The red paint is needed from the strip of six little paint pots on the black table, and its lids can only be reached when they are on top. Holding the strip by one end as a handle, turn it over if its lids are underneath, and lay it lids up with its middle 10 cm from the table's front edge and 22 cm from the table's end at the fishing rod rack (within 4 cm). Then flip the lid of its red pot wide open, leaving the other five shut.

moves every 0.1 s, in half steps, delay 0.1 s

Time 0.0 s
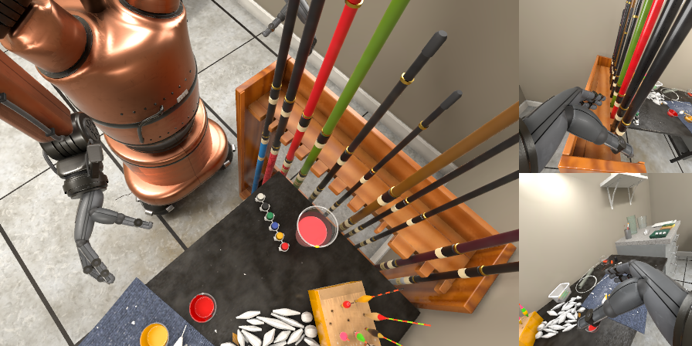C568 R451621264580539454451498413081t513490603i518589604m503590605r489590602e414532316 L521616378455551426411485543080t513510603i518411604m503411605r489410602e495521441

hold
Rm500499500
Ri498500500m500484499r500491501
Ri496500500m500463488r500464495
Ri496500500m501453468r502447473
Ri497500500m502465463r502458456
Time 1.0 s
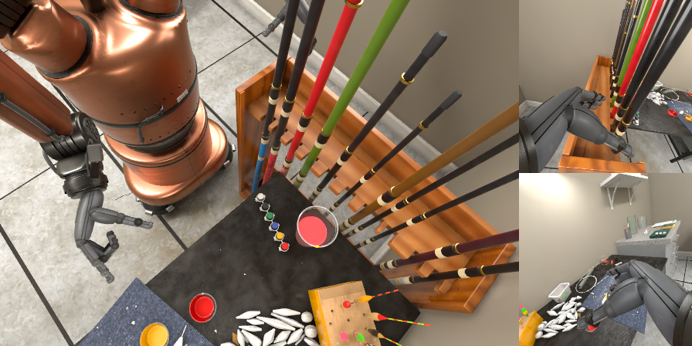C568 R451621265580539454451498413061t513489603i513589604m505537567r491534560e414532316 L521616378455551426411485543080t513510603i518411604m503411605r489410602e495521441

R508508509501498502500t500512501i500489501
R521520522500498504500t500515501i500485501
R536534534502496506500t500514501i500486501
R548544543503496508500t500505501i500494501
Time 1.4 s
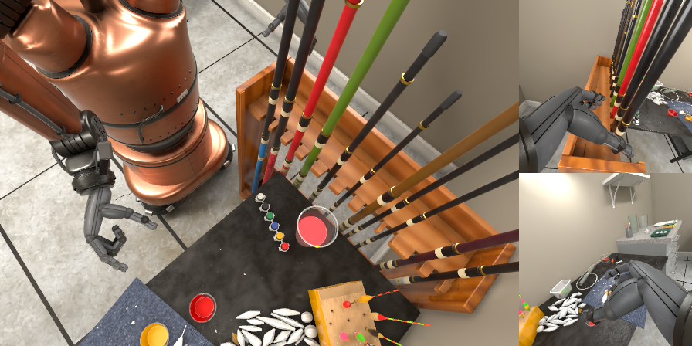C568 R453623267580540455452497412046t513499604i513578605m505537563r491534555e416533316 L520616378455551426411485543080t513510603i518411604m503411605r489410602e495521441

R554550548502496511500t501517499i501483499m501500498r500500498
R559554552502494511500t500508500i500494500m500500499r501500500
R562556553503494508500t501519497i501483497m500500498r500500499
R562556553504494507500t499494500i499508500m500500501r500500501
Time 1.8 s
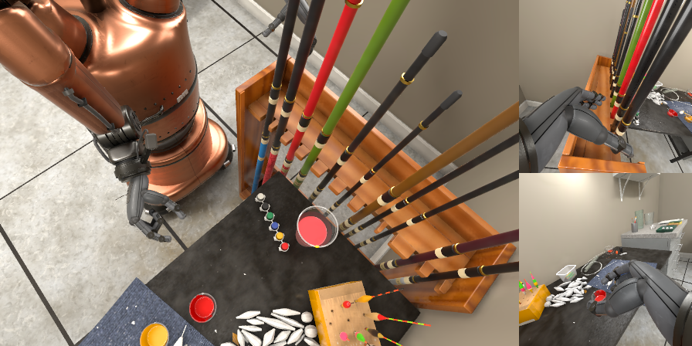C568 R467636279578547459456496410023t513515605i513563605m505537561r492534554e430542318 L521616378455551426411485543080t513510603i518411604m503411605r489410602e495521441

R560556554505496508500i499509500
R560556554504496510500
R560554554505496508500
R559554555505496508500
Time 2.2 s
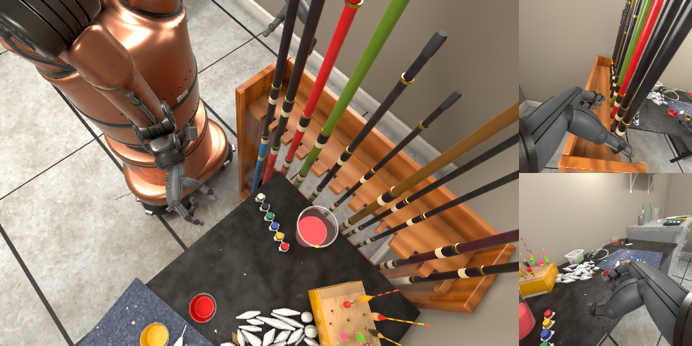C568 R481649291576553464459496409032t512509605i513570605m505537562r492534555e442552323 L521616378455551426411485543080t513510603i518411604m503411605r489410602e495521441

R558554553506494510500e545542538
R555552553507494512500
R549544547507494512500
R541538538508494509500
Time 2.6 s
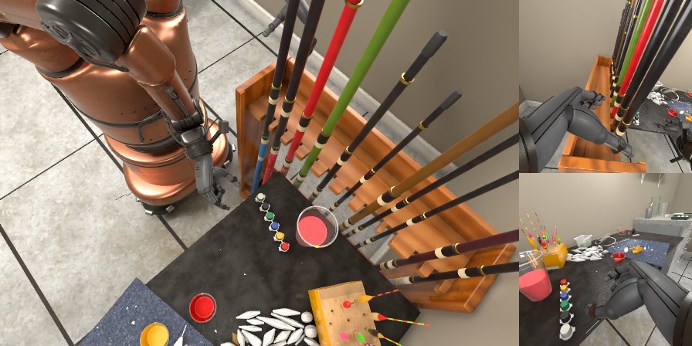C568 R493661303573561469463498407033t512508605i512570605m505537562r492534555e452561331 L521616378455551426411485543080t513510603i518411604m503411605r489410602e495521441

R530532528507496507500
R522524524504496507500
R514514515503496505500
hold
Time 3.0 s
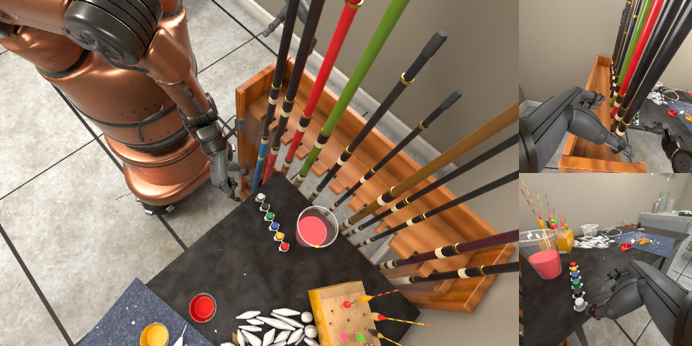C568 R500667309570566475466500406033t512508605i512570605m505537562r492534555e456567334 L521616378455551426411485543080t513510603i518411604m503411605r489410602e495521441

hold
hold
hold
hold
R512514497500502500500t500505500i500494500
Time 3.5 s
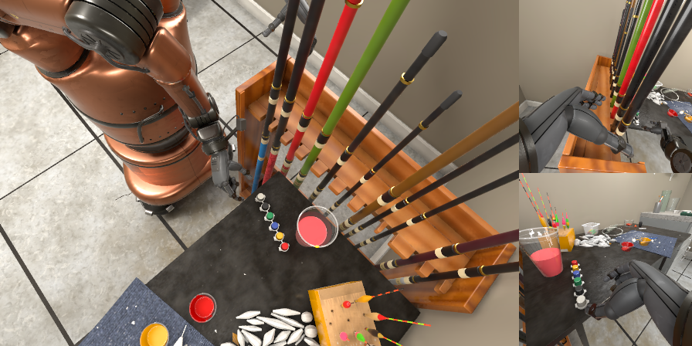C568 R500668309570567475467500406033t512508605i512570605m505537562r492534555e456567334 L521616378455551426411485543080t513510603i518411604m503411605r489410602e495521441

R526530496
R532538494500502500500t500505500i500495500
R533536493t500504500i500495500
R529530493t500504500i500495500
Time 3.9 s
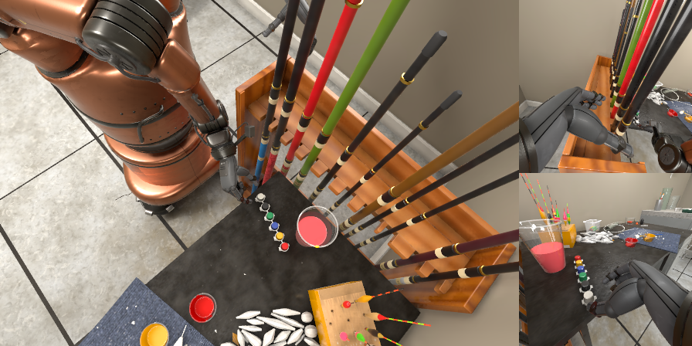C568 R505674308570567474466500406025t512513605i512564605m505537562r492534555e458573335 L521616378455551426411485543080t513510603i518411604m503411605r489410602e495521441

R522522493t500504500i500495500
R511512495t500505500i500495500
Rt500505500i500495500
Rt500505500i500495500
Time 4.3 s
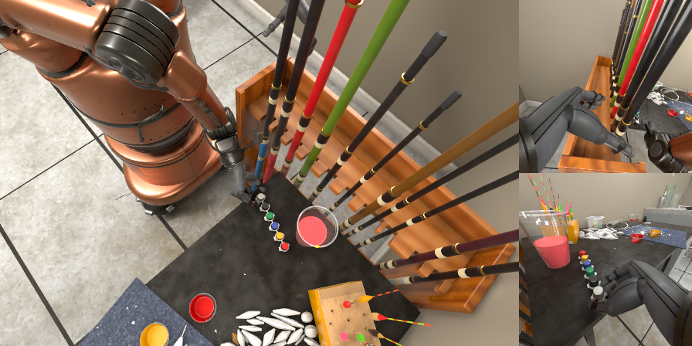C568 R509678307570567474466500406017t513518605i513558605m505537562r492534555e459579336 L521616378455551426411485543080t513510603i518411604m503411605r489410602e495521441

Rt500506500i500495500
Rt500506500i500495500
Rt500505500i500495500
Ri501495500
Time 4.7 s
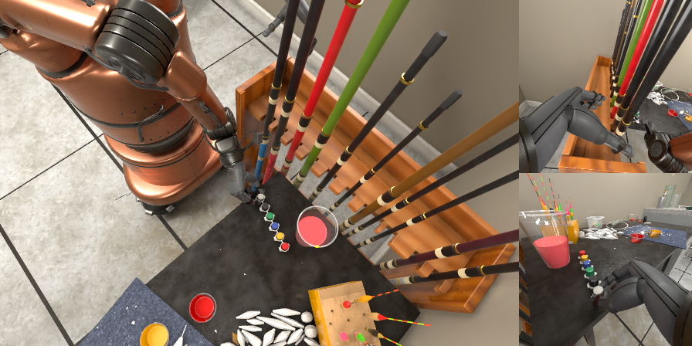C568 R509678307570567474466500406008t513524605i513553606m505537562r492534555e459579336 L521616378455551426411485543080t513510603i518411604m503411605r489410602e495521441

Rt501506498i501495498
Rt501511496i502490496m500500498r500500498
Rt501516495i502487495m500500497
R500494500t501515495r500500498
R500472500496496500500i502487495m500500497r500500498
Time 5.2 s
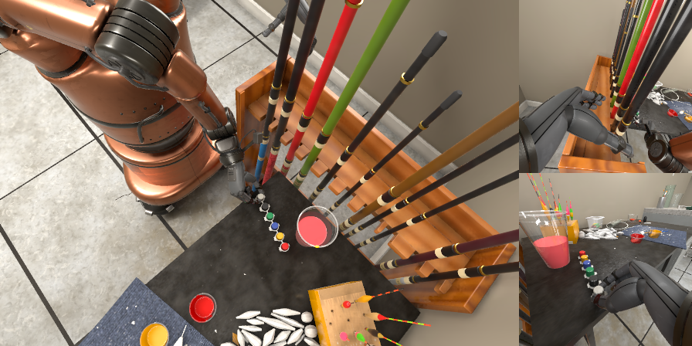C568 R509678307570567474466500406006t513526604i513551605m505537560r492534553e459579336 L521616378455551426411485543080t513510603i518411604m503411605r489410602e495521441

R499450498488492500500r500500498
R494438490476486499500m500500497r500500498
R488440477464480499500
R485456465456478502500t501513496i502486495m500500497r500500498
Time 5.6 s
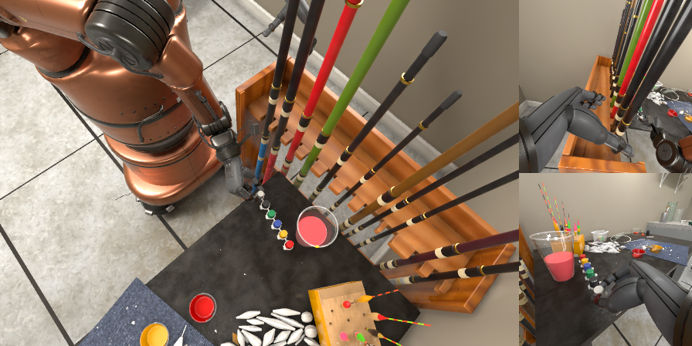C568 R509669306571564472471491405006t513526604i513552605m505537558r492534551e458572337 L521616378455551426411485543080t513510603i518411604m503411605r489410602e495521441

R482472457453478504500
R479480456451478505500
R479482459450480503500m500500498r500501498
R482484460450480503500
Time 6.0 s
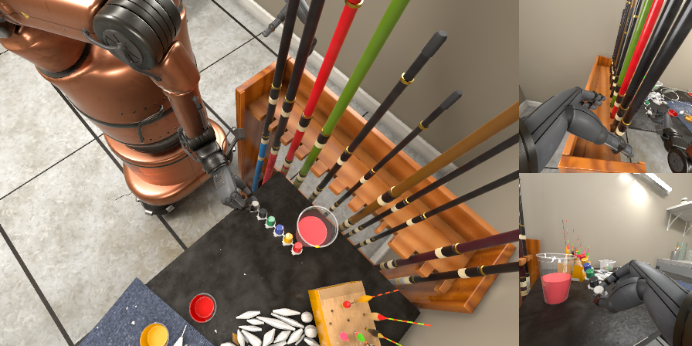C568 R505661297575555464489457410006t513526604i513552605m505537555r492534549e460575340 L521616378455551426411485543080t513510603i518411604m503411605r489410602e495521441

R484486463452482507500
R484490467450484508500
R485492469449486509500m500501499r500501499
R486492471448488512500
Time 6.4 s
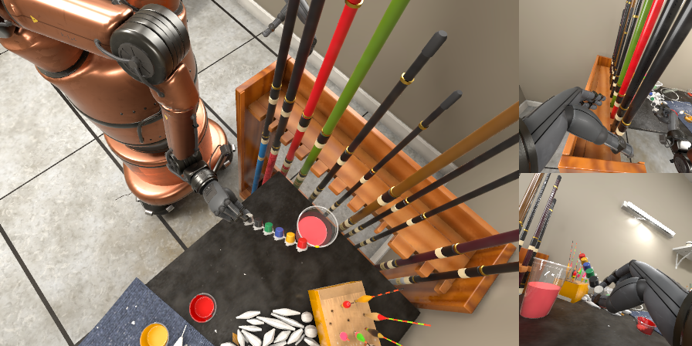C568 R501658288579542455505423436006t513526604i513552605m506537553r492535548e461585341 L521616378455551426411485543080t513510603i518411604m503411605r489410602e495521441

R487492473450490510500
R487492473450490510500
R486494471449490513500
R487496473450492515500
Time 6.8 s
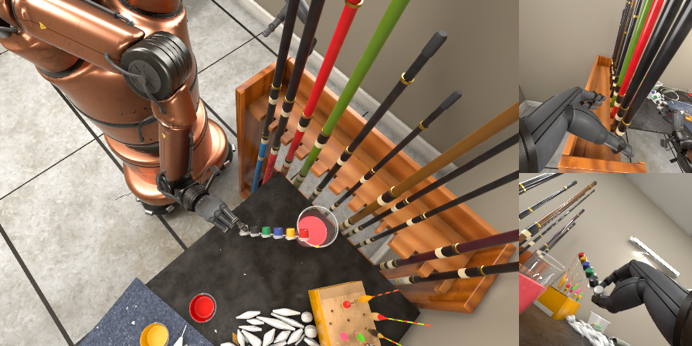C568 R498656281579530448517406471006t513526604i513552605m506538552r492536547e461597341 L521616378455551426411485543080t513510603i518411604m503411605r489410602e495521441

R487496473451492517500
R487498473451494519500e488544500
R487500473452498521500
R487500473453500523500
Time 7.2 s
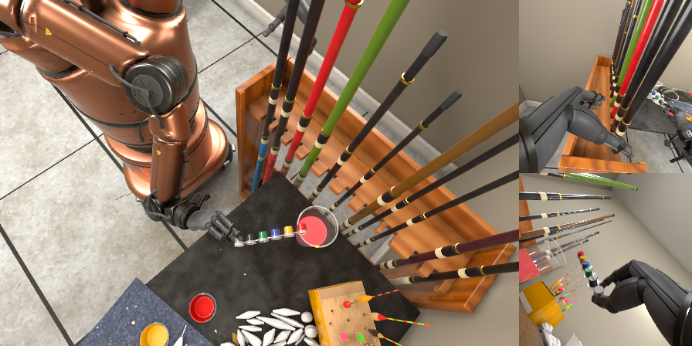C568 R495655275579521442531405509006t512526604i513552605m506538552r492536547e458607340 L521616378455551426411485543080t513510603i518411604m503411605r489410602e495521441

R487500473453500523500
R487500473453498523500e483516477
R488500474454498524500e485504472
R488498474456500528500e490494473
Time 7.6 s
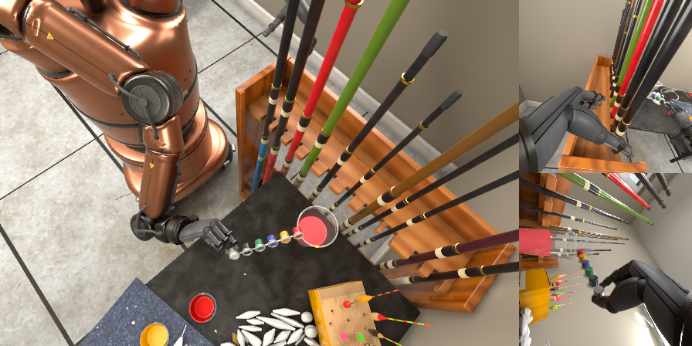C568 R493655269576512437547422541006t512526604i513552605m506538552r492536547e455614337 L521616378455551426411485543080t513510603i518411604m503411605r489410602e495521441

R491498478458502531500e495484477
R492498479460502535500e499478484
R492500479461502536500e502474489
R490500480461502536500e505472492
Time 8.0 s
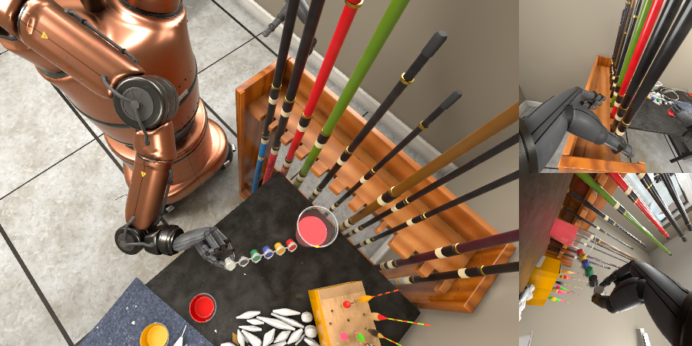C568 R491655264573510432563452561006t512526604i513552605m506538552r492536547e453611332 L521616378455551426411485543080t513510603i518411604m503411605r489410602e495521441

R491498482461504536500e508472497
R493498481461504536500e509468499
R494500483465502534500e508470502
R496500490478502521500e506480501
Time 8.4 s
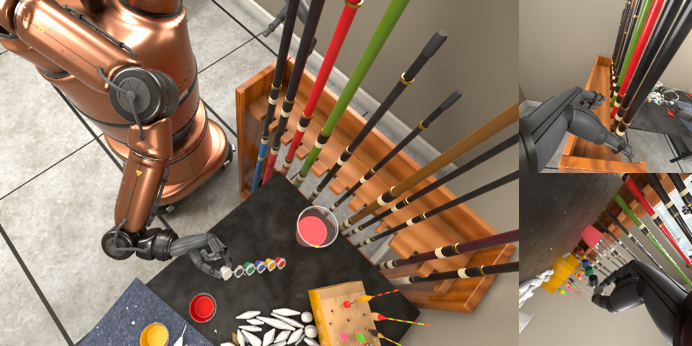C568 R489655260569509428572486568006t512526604i513552605m506538552r492536547e455604331 L521616378455551426411485543080t513510603i518411604m503411605r489410602e495521441

hold
Rt503513496
hold
R497500502t503512496i502488496
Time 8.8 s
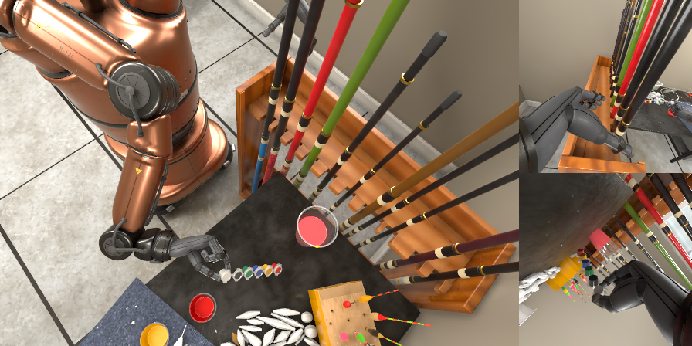C568 R488655258568508427573500568006t513526604i513552605m506538552r492536547e455602331 L521616378455551426411485543080t513510603i518411604m503411605r489410602e495521441

R490512511502498503500t501509497i501490497e499498498
R483526518504498507500t501508498i501492498e496492490
R481526519506498506500t501507498i501493498e495486484
R483522518506500506500t501506499i501494498m500500501e496486486
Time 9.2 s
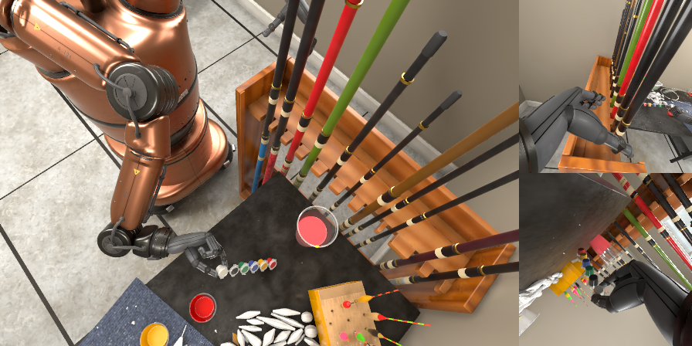C568 R486659261568512428573501569007t513526604i513552605m506538552r492536547e455601331 L521616378455551426411485543080t513510603i518411604m503411605r489410602e495521441

R483524518506500510500t501505499m500500502r500500501e498490494
R485524517507498512500i501495499m500499502e500494500
R485528517507498512500t500505499m500499502r500499502e498494497
R486530516507498512500e498498497
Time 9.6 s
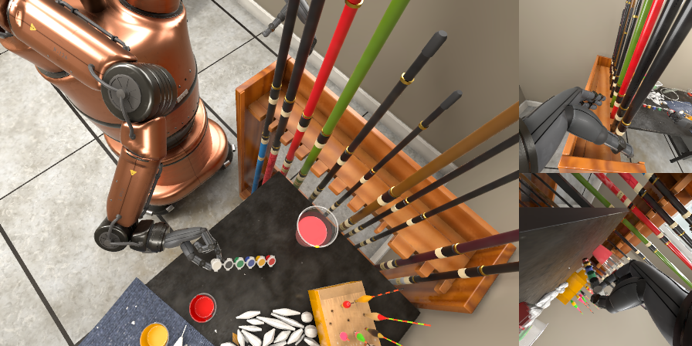C568 R483664265567519429572502569007t514525605i513552605m506538554r492536548e454599329 L521616378455551426411485543080t513510603i518411604m503411605r489410602e495521441

R489530512509498514500m500500502r500499502e500504500
R489532509507498515500
R492532510506500513500t499504499
R494532509507500512500e497500495
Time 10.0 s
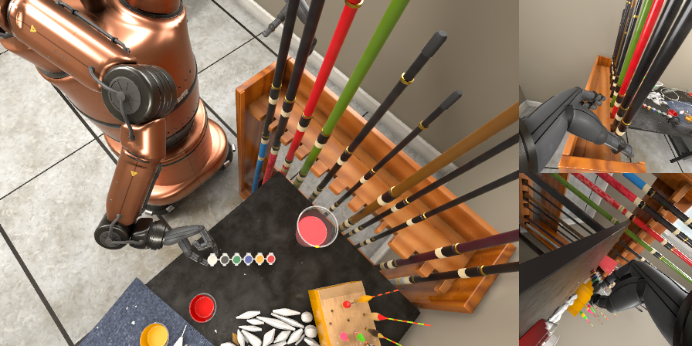C568 R480672268566531431571506570007t514525605i513552605m506537556r492535550e454600329 L521616378455551426411485543080t513510603i518411604m503411605r489410602e495521441

R496530505509498514500e493492485
R497524502507498512500e494492487
R497516502505500508500e498500497
R498504501502500503500
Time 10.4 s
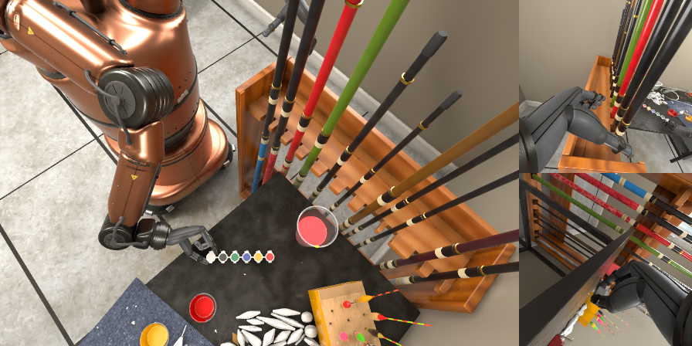C568 R479678269563539433570508571007t513525605i513552605m506537556r492535550e453599327 L521616378455551426411485543080t513510603i518411604m503411605r489410602e495521441

hold
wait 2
R500502500
R500504500
R500506500
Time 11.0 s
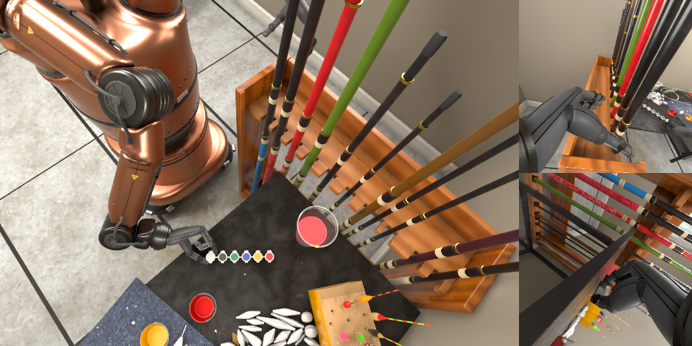C568 R479679269563541434570508571007t513525605i513552605m506537556r492535550e453600327 L521616378455551426411485543080t513510603i518411604m503411605r489410602e495521441

R500506500
R500506500
R500506500
R500506500
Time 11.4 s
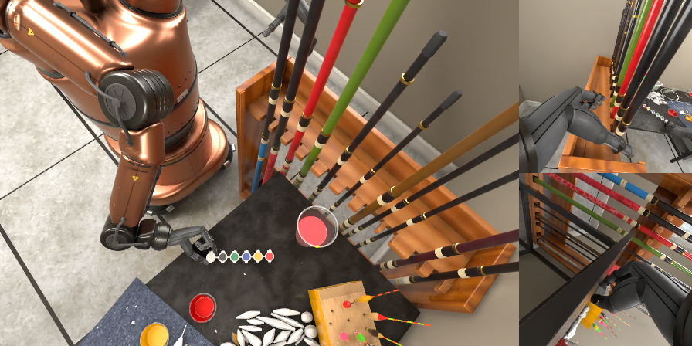C568 R479680269563541434570508571007t513525605i513552605m506537556r492535550e453601327 L521616378455551426411485543080t513510603i518411604m503411605r489410602e495521441

R500500500
hold
hold
hold
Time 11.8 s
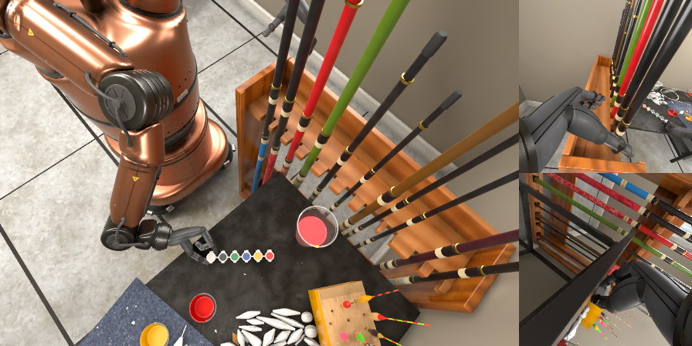C568 R479681269563541434570508571007t513525605i513552605m506537556r492535550e453601327 L521616378455551426411485543080t513510603i518411604m503411605r489410602e495521441

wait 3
Lt508496501i500497499m500499500
Lt533475500i501490495m500490498r500496499
Lt549450488i503477486m500482496r499488495
Lt539430470i504473480m500468485r497481490
Lt505427460r497479487
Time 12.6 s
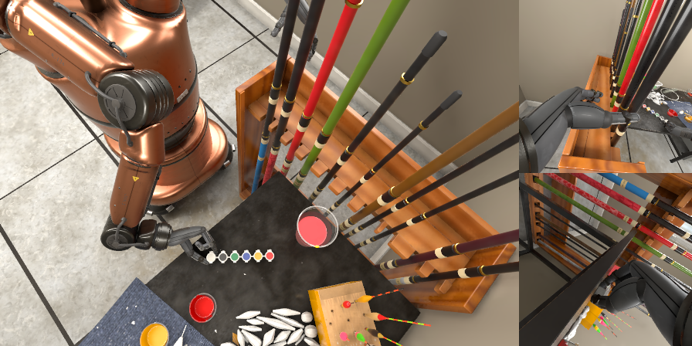C568 R479681269563541434570508571007t513525605i513552605m506537556r492535550e453601327 L521616378455551426411485543068t556477599i519396597m503396603r489402599e495521441

Lt485449470i502490491m500485489
Lt486475484i501496495m500492492r498488490
Lt491492495i501499499m500498498
Lt495502505i501508507m500522514r500509507
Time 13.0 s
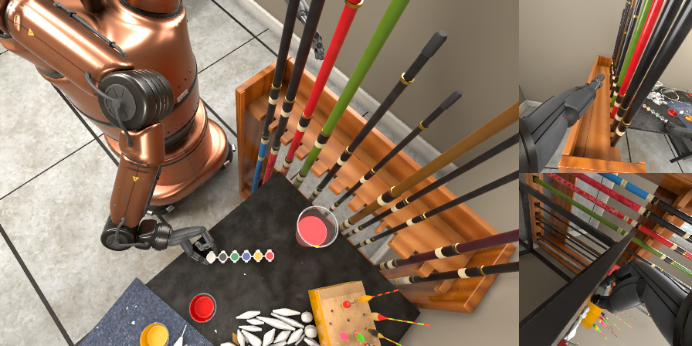C568 R479681269563541434570508571007t513525605i513552605m506537556r492535550e453601327 L521616378455551426411485543025t552416563i522382585m503374588r486381585e495521441

Lt491510512i502514511m501571513r503555517
Lt485515514i502519514m501588478r506585490
Lt481514510i501516510m501562452r505570454
Lt487509504m500524458
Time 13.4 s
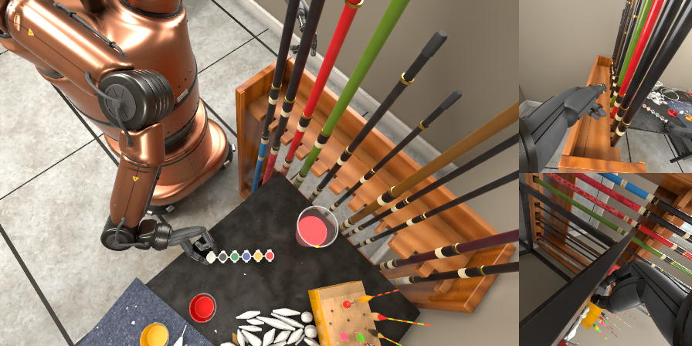C568 R479681269563541434570508571007t513525605i513552605m506537556r492535550e453601327 L521616378455551426411485543000t538426577i524398598m504458587r490454591e495521441

Li500506502m500503483
Lt498503501i500504501m500500494
Ri500496499m500500501r500500501 Lm500499495r500499496
R498500501t500502500i500498500 L490506514506504510500
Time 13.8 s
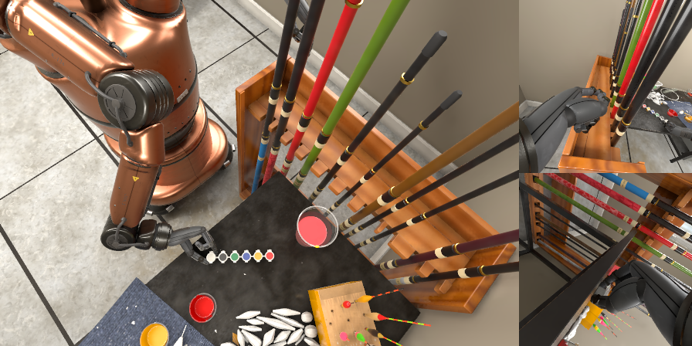C568 R479681269563541434570508571007t513525605i513552605m506537556r492535550e453601327 L521616378455551426411485543000t528433579i524407602m504466556r491469552e495521441

Rt500499500i500501500m500500499r500500499 L475516532513510525500t500501500
R498498501t500497500i500502500m500500499r500500499 L461522539517516534500
R498498504t500495500i500505500 L447522536520520539500
R494498506t500488500i500514500m500500502r500500502 L434518523524520542500t499500500
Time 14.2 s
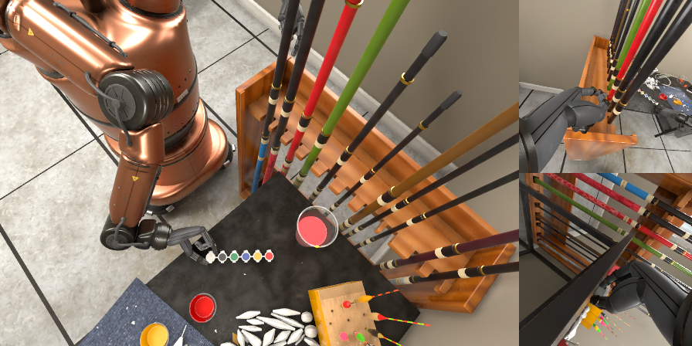C568 R479681269563541434570508571010t513523605i513554606m506537556r492535550e453601327 L513619384439547436421464549000t528434579i524408602m504466553r491468549e495521441

R490498511t500487500i500520499m500500504r500499504 L424512508525520543500
R489496512i501518498m500500504r500499504 L418508486526520541500
R487494513i501512498m500500504r500500503 L412506466525518536500
R486480516502500499500i500503500r500500502 L410504448524514530500
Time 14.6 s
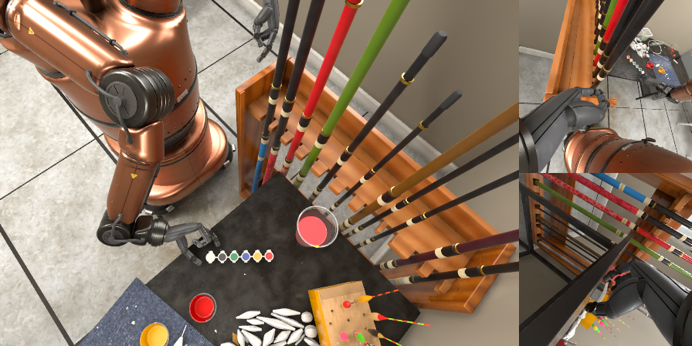C568 R476680271563541434570508571033t513510605i513574604m506537560r492534554e453600327 L496622385418535455444433549000t527434579i524408602m504466553r491468549e495520439

R486460516506502498500i499496501 L414504436522510524500
R497448507520506494500i499494501 L421506427522504519500
R511444495537510491500i500495501 L428510420523498514500
R526452486545512488500 L435514416523494509500
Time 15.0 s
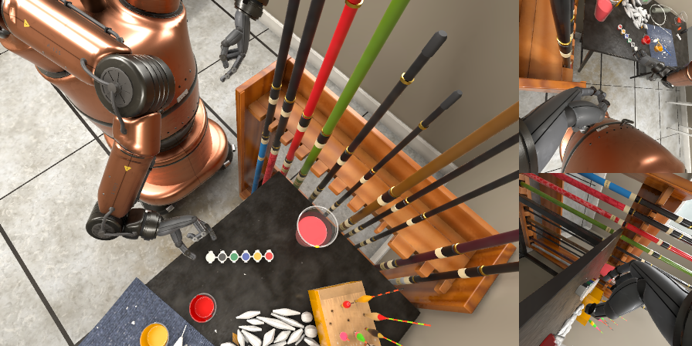C568 R475673274562545435572502570033t513509605i513572605m506537562r492534555e455593328 L479622373410527465459418540000t527434579i524408602m504466553r491468549e496520429

R539466483546512487500e487462480 L443518413520490506500
R546476483547512489500e487478480 L452526410521486503500
R548482482549514488500 L461532409523482502500
R549484481549514488500 L472538407522476498500
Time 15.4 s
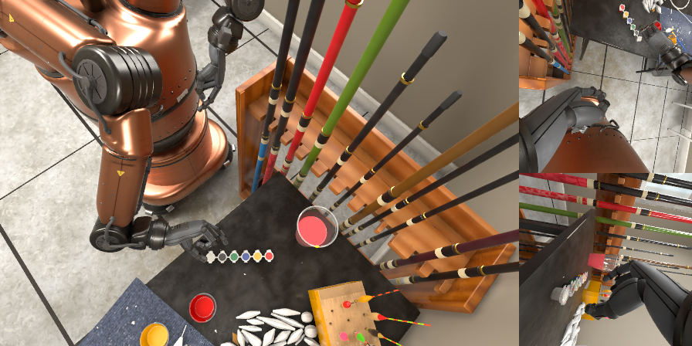C568 R484665270561562450577469556032t513509605i513570606m506537562r492534555e452585323 L465628351412530463461410520000t527434579i524408602m504466553r491468549e498523412

R549484481547514489500 L482544407523474495500
R549486483546514487500 L498546411522472493500
R547490484546512487500 L511548413519468493500
R544492487547512489500 L525548416518466491500
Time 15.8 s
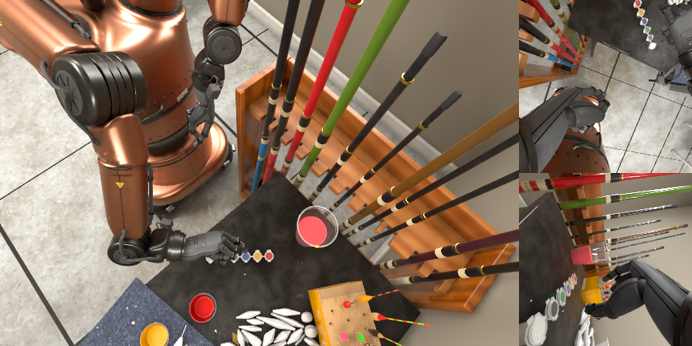C568 R495662267563571468578445531032t513509605i513570606m506537562r492534555e448582317 L463639331422540453456410496000t527434579i524408602m504466553r491468549e494529391

R542494488547514489500 L536548418515468490500
R537500488549514488500 L545544422511468491500
R537504491549514488500e489528486 L553542426508468490500
R535502492545514488500e491528489 L558538428504470488500
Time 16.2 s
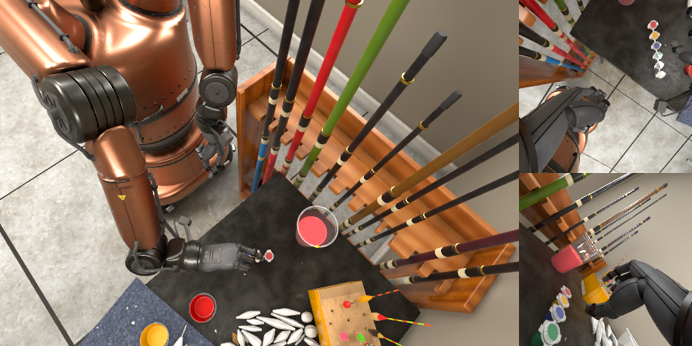C568 R504662264567573489574432501032t513509605i513570606m506537562r492534555e444585313 L472650313438551440454415476000t527434579i524408602m504466553r491468549e481536372

R532502494543512489500e492528491 L562534430500472488500
R523500495531508492500 L568530431496472490500
R509504499512504497500 L571530433493474493500
L573522432487476491500
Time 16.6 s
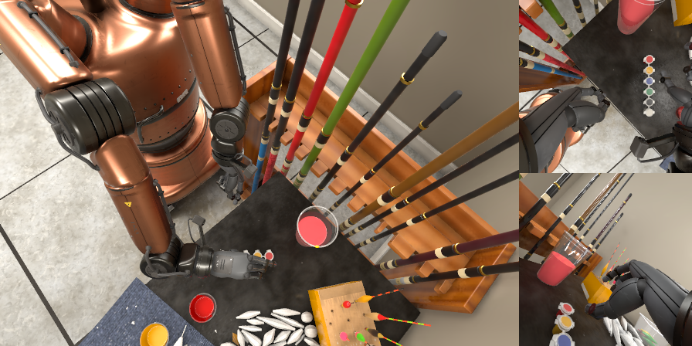C568 R510662264572570503568431477032t513509605i513570606m506537562r492534555e442591311 L487658296456555429453418466000t527434579i524408602m504466553r491468549e473547361

L573520435485478491500
L569516440482480495500
L564512448481484496500
L555506456483488496500
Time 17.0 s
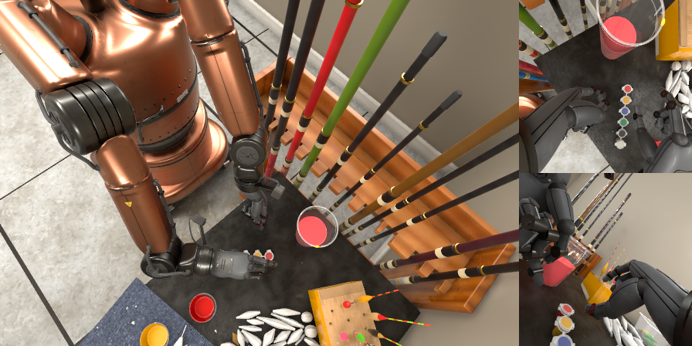C568 R510662264572570502568431477032t513509605i513570606m506537562r492534555e442591311 L502662283469549418454417468000t527434579i524408602m504466553r491468549e477560356

L542502466486490497500
L525502479491494496500
hold
L502498499
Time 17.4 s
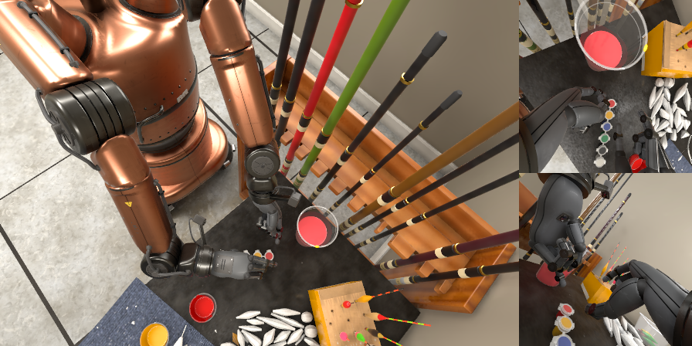C568 R510662264572570502568431477032t513509605i513570606m506537562r492534555e442591311 L511663275477541412454415473000t527434579i524408602m504466553r491468549e483567356

hold
L498500501
R503512508 L499516498500502500500
R507528519 L500538496500506500500
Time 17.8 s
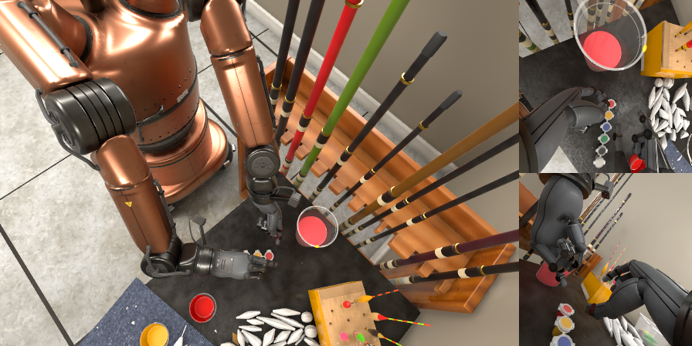C568 R510663264572570502568430477032t513509605i513570606m506537562r492534555e442591311 L511663275477541412454415473000t527434579i524408602m504466553r491468549e483567356

R509534518502500499500 L495542492500508500500
R507530512 L491532489
R502524506 L490516492
R498518504
